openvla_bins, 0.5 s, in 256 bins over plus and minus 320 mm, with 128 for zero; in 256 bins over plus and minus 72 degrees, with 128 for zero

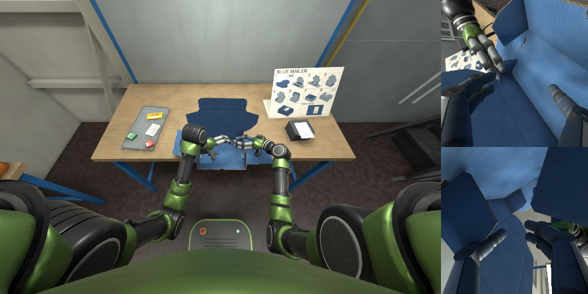R 90 -35 803, -96 -12 27, -29 54 -79, 29, tips 0 -22 145, 12 25 147, -12 25 147. L 16 -5 774, 71 1 70, -56 61 56, 88, tips 0 65 143, 12 -41 147, -12 -41 147. Base. Head 0 58. Camera 1556, 0 -53 -85

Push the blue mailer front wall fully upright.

128 128 128 128 128 128 87 128 126 128 128 128 128 128 128 128 140 162 107 139 132 95 134 128 125 128 128 128 128 128 128 128 128 128 128 128 128
